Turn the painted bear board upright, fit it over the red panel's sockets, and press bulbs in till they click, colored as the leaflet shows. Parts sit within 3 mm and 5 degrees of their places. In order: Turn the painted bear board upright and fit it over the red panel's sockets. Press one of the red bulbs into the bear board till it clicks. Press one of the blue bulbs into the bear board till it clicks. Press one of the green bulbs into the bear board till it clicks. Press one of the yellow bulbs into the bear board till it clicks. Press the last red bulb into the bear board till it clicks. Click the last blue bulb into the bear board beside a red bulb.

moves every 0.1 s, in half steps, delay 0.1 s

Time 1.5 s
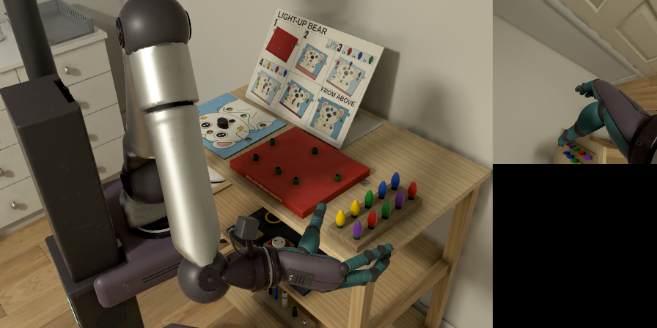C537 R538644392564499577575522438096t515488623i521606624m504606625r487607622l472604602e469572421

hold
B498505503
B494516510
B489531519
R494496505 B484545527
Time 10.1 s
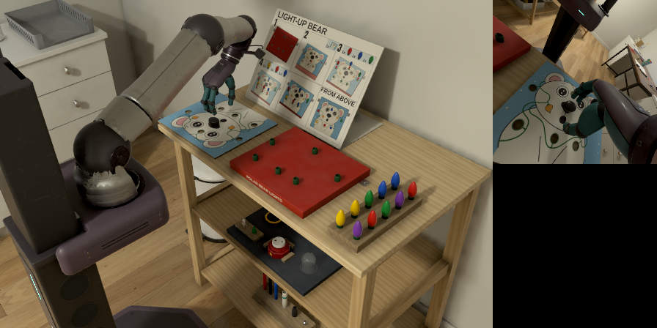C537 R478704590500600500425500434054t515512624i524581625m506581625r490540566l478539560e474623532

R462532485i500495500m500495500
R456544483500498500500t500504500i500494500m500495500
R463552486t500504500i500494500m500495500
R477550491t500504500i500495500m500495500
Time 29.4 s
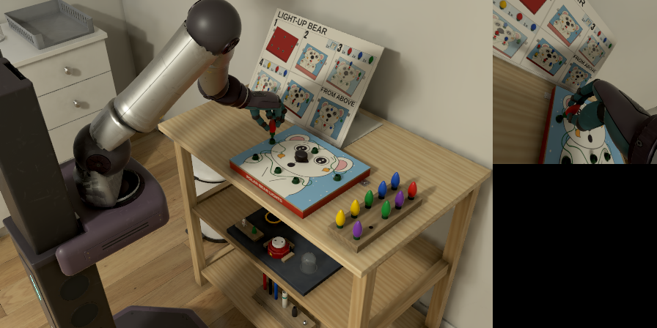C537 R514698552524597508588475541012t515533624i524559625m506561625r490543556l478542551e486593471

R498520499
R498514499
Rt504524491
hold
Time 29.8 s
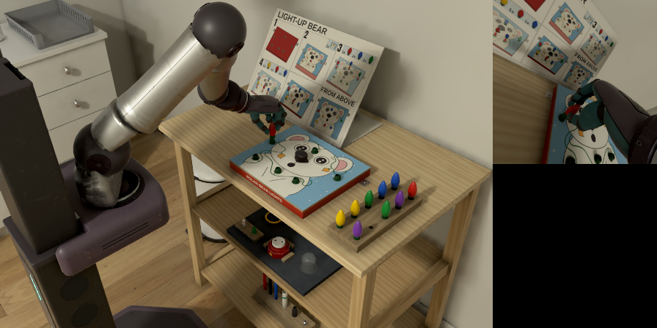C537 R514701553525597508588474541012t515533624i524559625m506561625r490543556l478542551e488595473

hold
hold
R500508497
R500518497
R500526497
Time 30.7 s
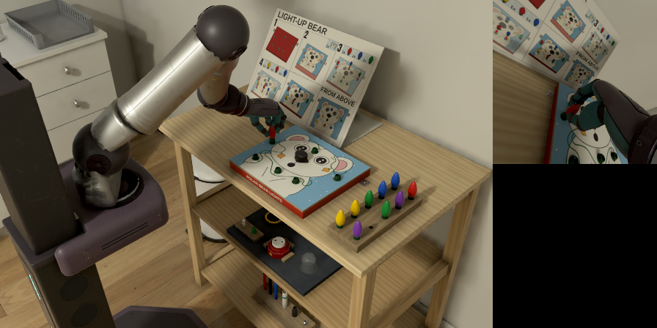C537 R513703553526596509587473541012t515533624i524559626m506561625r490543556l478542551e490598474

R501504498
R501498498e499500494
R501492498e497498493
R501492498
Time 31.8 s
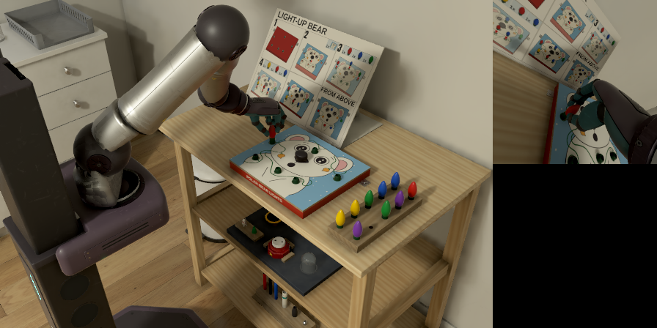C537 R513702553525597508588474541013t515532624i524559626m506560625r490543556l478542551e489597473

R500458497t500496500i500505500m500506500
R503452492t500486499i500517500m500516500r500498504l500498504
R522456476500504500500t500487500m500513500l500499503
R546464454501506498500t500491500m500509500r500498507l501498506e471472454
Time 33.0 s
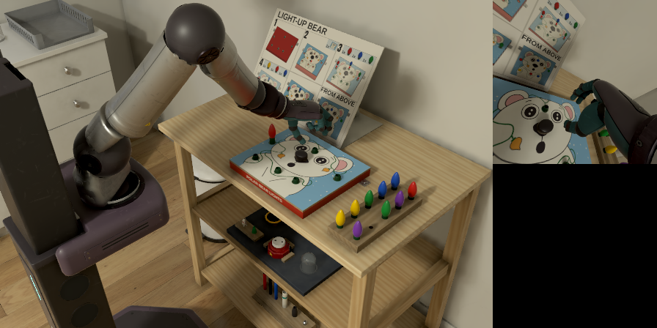C537 R542691526529595506591470529045t515517625i524577626m506576625r490541565l478539559e479589452

R625500378502518494500e509524447
R622502379502516494500e514530451
R614504387502516494500e516532455
R601506398501514496500e518534461
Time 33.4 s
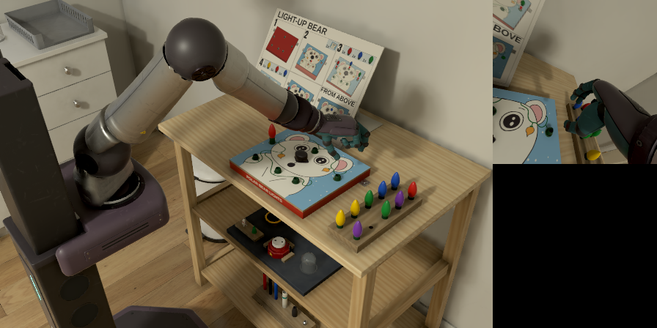C537 R561691507532595504592468521045t515517625i524577626m506576625r490540566l478539559e480592444

R580508420501510496500e518530471
R557510442500508497500e517526480
R532508466e512518487
Re507510493
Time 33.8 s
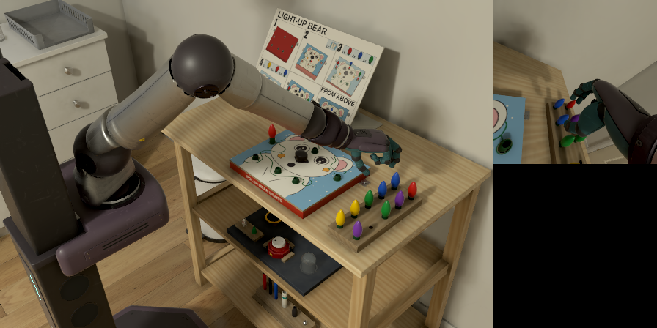C537 R576693492534594502593466515045t515517625i524577626m506576625r490540566l478539559e483597439

hold
hold
hold
hold
hold
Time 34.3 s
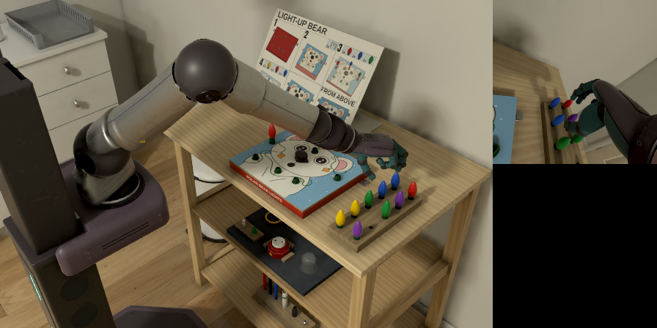C537 R577694491534594501593466514045t515517625i524577626m506576625r490540566l478539559e483598438

hold
R496498502
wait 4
R498512499t500505500i500494500m500495500
R500526500
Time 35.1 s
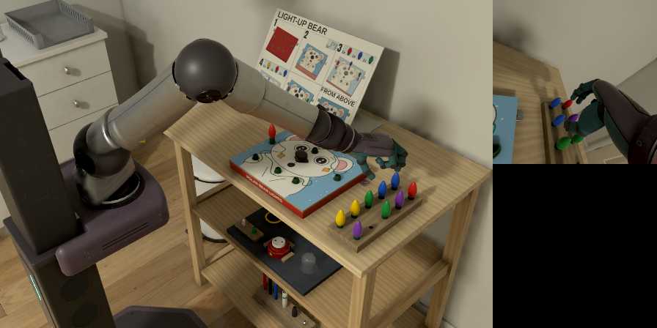C537 R577694491534594501593466514045t515517625i524577626m506576625r490540566l478539559e483598438

R500550500t500505500
R500562500t500505500i500494500m500495500
R498566499t500504500i500494500
R497556500t500505500i500494500m500495500
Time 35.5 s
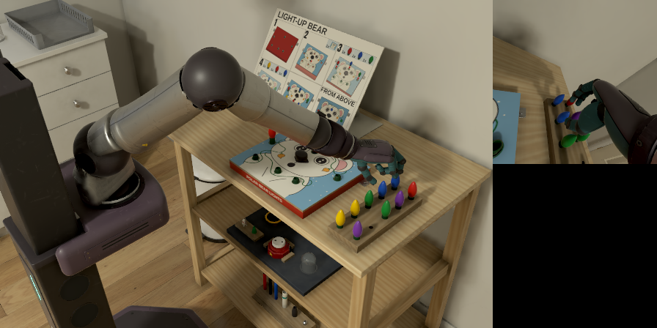C537 R577699491534594501593466514033t515522625i524570626m506571625r490540566l478539559e487602437

R497536500t500505500i500494500m500495500
Rt500505500i500494500m500495500
Rt500505500i500494500m500495500
Rt500505500i499494500m500495500
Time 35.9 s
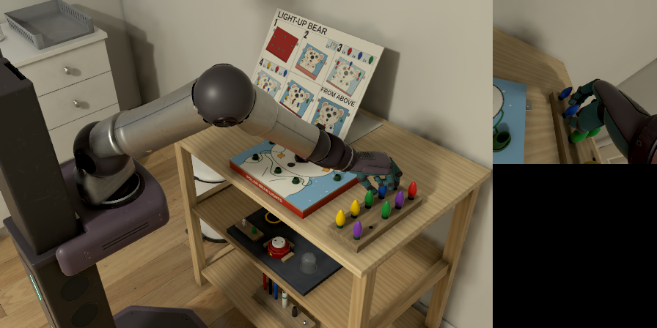C537 R577707491534594501593466514019t515529625i524561626m506564625r490540566l478539559e490608435

R498500499t500505500i499494500m500495500
R498498499t500502499i499497499m501500500
R498488499t501511497i499494498m500497498r500500499
R498476499t502520493i498490496m500493496r500500497l501500497
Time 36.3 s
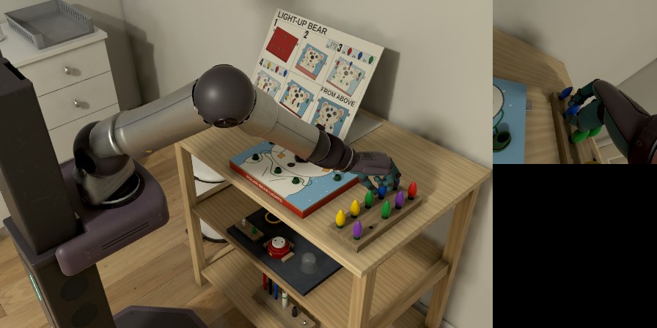C537 R577707491534594501593466514015t515530625i524559627m506561626r490540566l478539559e490608435

R497458500t503526490i498487495m499489495e480474503
R495448504r500500497e476464510
R483448520i497486494m499489495r500500497l501500498
R467452543499500502500l500500498
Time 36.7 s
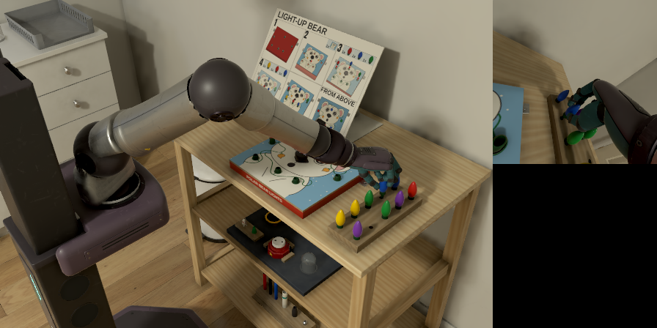C537 R577701491534594501593466514012t515533624i525558626m506561625r490540563l479539556e487603437

R442460577499500504500t503523491i497487495r500500497l500500498
R422466604498500506500r500500497l500500498e485452568
R407472625499500509500e489458576
R398478634499500509500r500501497l500501498e493466581
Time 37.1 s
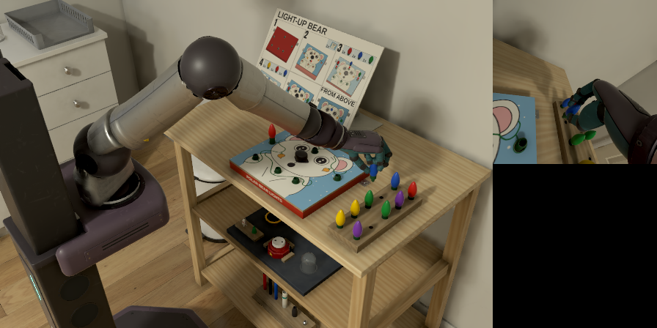C537 R569695503532595501594468514012t515533624i525558626m505560625r490540559l479539554e485596446

R394484640497500510500e498476585
R394492640497500510500
R399500632499500509500
R410508618499500509500r499501499l500501499
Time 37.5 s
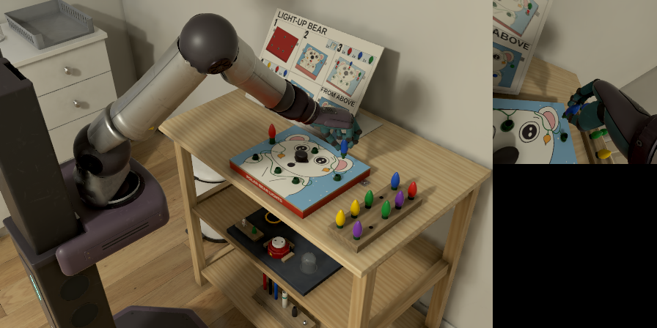C537 R556693522528596500595472514012t515533624i525558626m505560625r490541557l479540552e484593455

R430516590
R451522561e520520544
R473518534i496486495r500502499
hold
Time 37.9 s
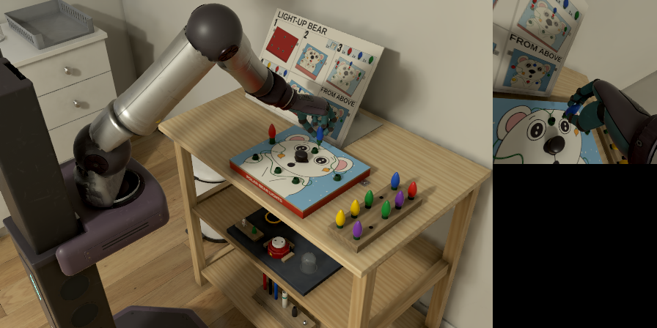C537 R544695538525597500596475514012t515533624i525558626m505560625r490542556l478541551e487594466

hold
hold
hold
hold
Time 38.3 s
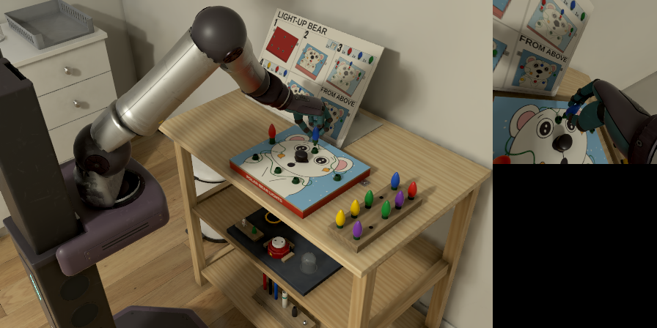C537 R542697540524597500596476514012t515533624i523558626m505560625r490543556l478541551e488595468

hold
hold
R501500496
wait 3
R498498499
hold
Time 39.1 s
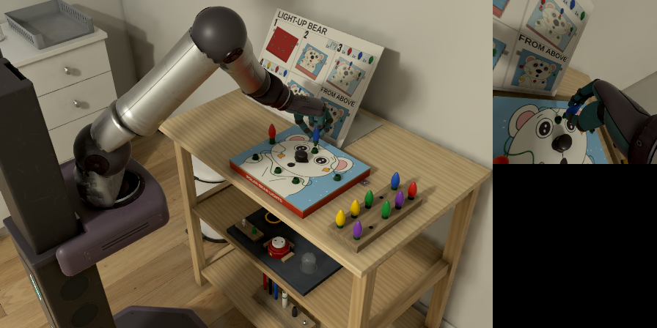C537 R543697539524597500596476514012t515533624i523558626m505560625r490543556l478541551e488596468

hold
R496502499504500495500
R493504500509500491500
R493510500
R494514498
R497520498
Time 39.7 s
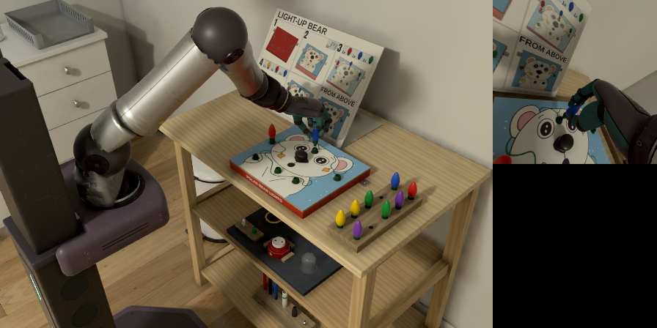C537 R542698540528596503595472513012t515533624i523558626m505560625r490543556l478541551e489596468

R498520499
R498516499
hold
hold
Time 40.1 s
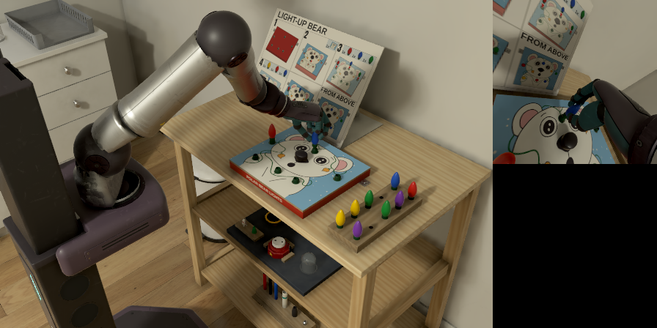C537 R542700540528596503595472513012t515533624i523558626m505560625r490543556l478541551e490598468

hold
hold
R498508499
R498516499
R498524499
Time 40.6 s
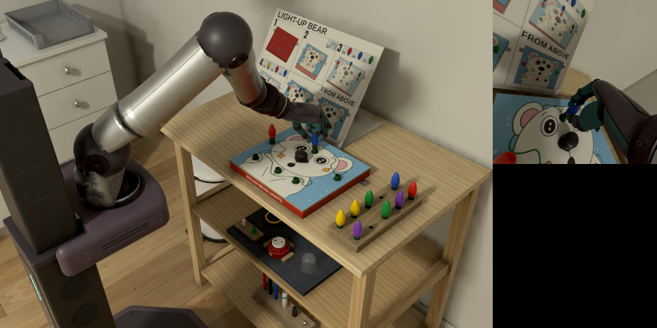C537 R542701540528596503595472513012t515533624i523558626m505560624r490543556l478541551e491598468

R498524499
R498522499
hold
R498512499
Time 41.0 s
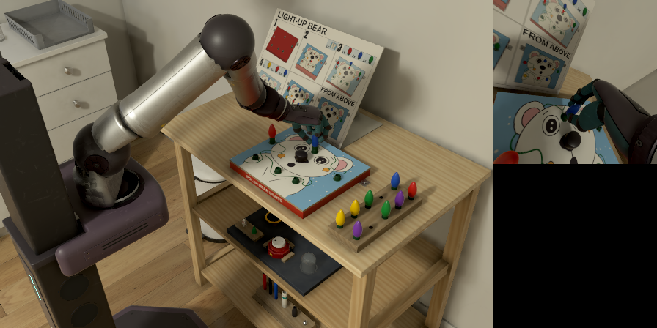C537 R542703540529596504595471513012t514533624i523559626m505560624r490543556l478541551e492600469

R498504499
R500496497
R498492499
R498492499
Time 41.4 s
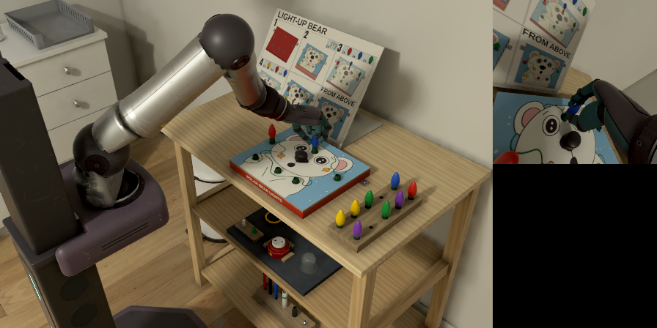C537 R542703540528596503595471513012t514533624i523559626m505560624r490543556l478541551e491600469

R498492499
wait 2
R498496499t502518494i499490496m500492497
Rt501506498i500497499m500497499
R498486499t500499500i500501500m500501500e499496494
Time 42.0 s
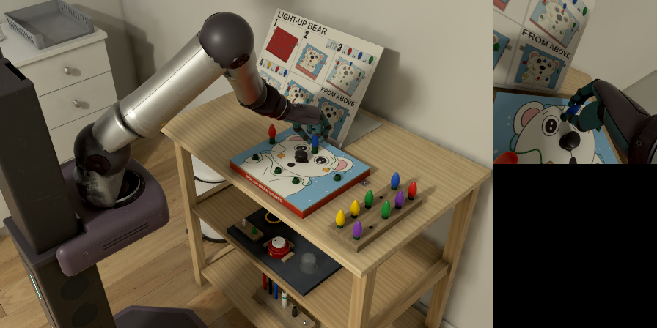C537 R542702540528596503595472513012t515532624i524558626m505560625r490543556l478541551e491599469

R498474499t500497500i499503500m500503500e491488491
R498458496t500496500i500505500m500505500e482478487
R501452491t500484500i499518499m500517500r500498504l500500503
R512456467t500487500i500516499m501513500r500499504l500499503
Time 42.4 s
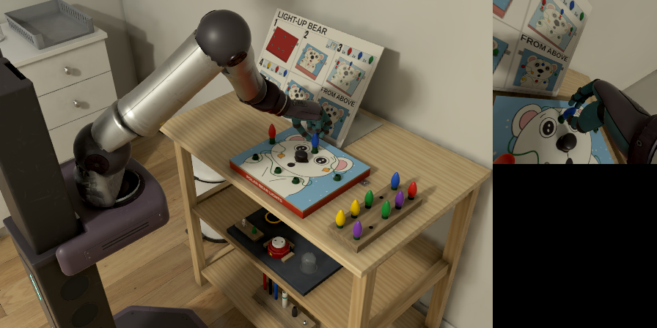C537 R542698540528596503595472513020t515528624i524562626m505564625r490543556l478541551e490597468

R526462440500502497500t500491500m501509500r500498507l501498506
R543472403i500503500r500500504l500499503
R557478373498502496500r500500504l500500503e463476424
R567486353498504496500r500500502l500500502e464482413
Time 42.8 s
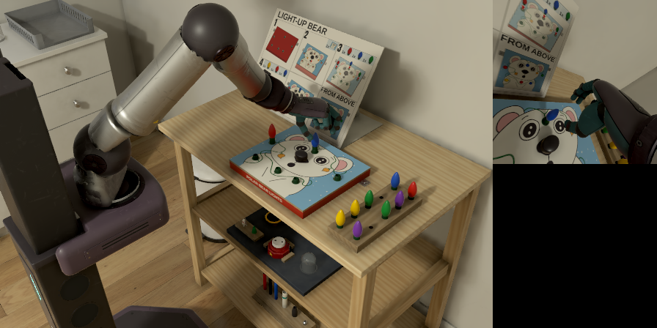C537 R546693531529596503595471513044t515517624i523577625m506576625r490541562l478540556e485592463

R569492343r500500502e466490411
R572496340499504494500e469496413
R569500340r500500502l501500501e474502417
R566504350499504494500r500499501e480510422
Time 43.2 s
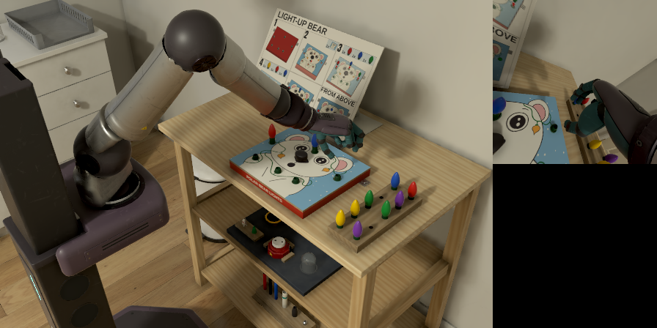C537 R557691507531595501594469511044t515517624i523576625m506576625r490541564l478540558e479590449

R558510365r500499501e487518429
R546514392l500499501e495522442
R531514423500502497500e500520456
R517510456e503514472
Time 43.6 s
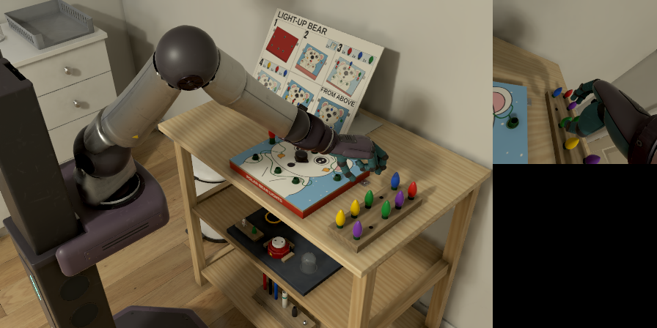C537 R566693487533594501594467510044t515517624i523576625m506576625r490540566l479539559e477592438

Re502508487
hold
hold
R498498499
hold
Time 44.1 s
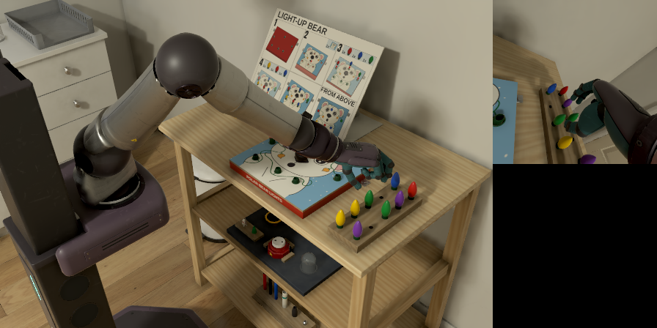C537 R568694483533594500594467510044t515517624i523576625m506576625r490540566l479539560e477594435

R498500499t500505500i500495500m500496500
R497510500
R497526500i500495500m500496500
R499546502t500504500i500495500m500496500
R499560502t500504500i500495500m500496500e539554477
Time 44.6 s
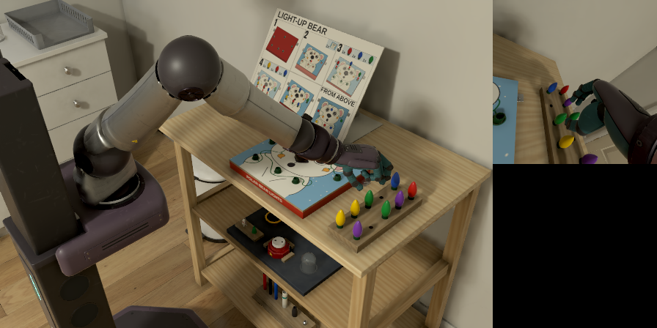C537 R567696483533594501594467510035t515522624i523571625m506572625r490540566l479539560e478594435

R500562500i500495500m500496500e539556477
R498554499t500504500i500495500m500496500e532550479
R498534499t500504500i500495500m500496500e521532488
Rt500504500i500495500m500496500e512518494
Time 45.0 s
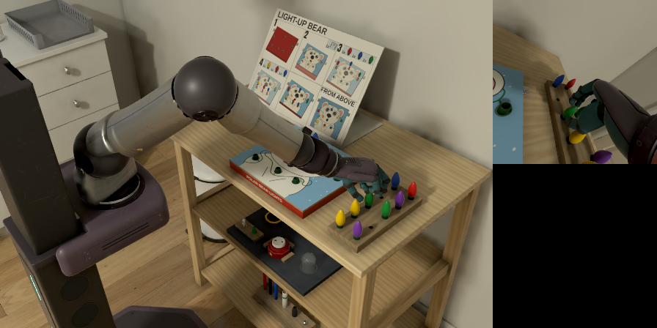C537 R568705483533594500594467510025t515526624i523565625m506567625r490540566l479539560e483602431

R497506500t500504500i500495500m500496500
Rt500504500i500495500m500496500
Rt500504500m500496500
R497498500t500499500i500500499m500496500
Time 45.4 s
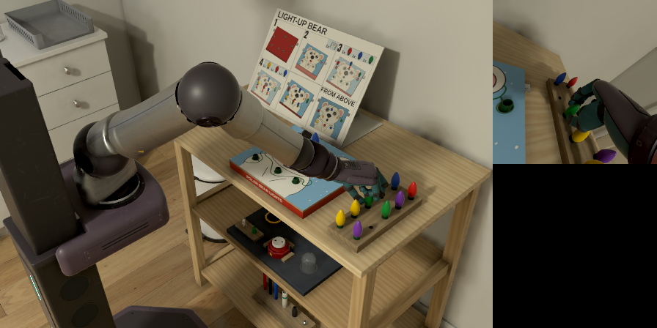C537 R568707483534594500594467510017t515530624i524561626m506562625r490540566l479539560e485604430

R498486499i500500499m500498500
R498474499t501510497i499493498m500497498r500500499l500500499
R498460499t502520494i499489497m500495497r500500497l501500497
R495450504t502520494
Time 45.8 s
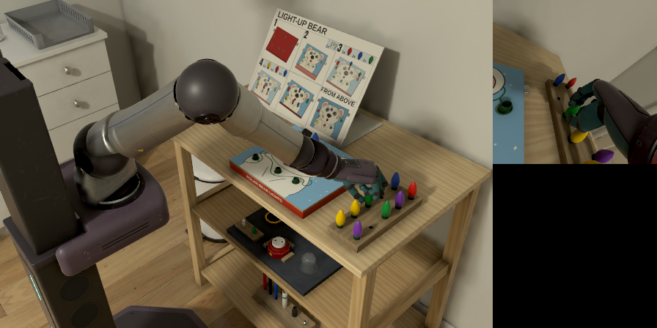C537 R568705483533594500594467509015t515530624i524559625m506560625r490540565l478539559e484603431

R487444518499498502500t502518495m500494498r500500497l501501497
R476444540499498504500r500500497l501501497e468446544
R459450574499494509500t503516495e471442563
R443458602498494513500i497490497r500500497l500500498e475444578
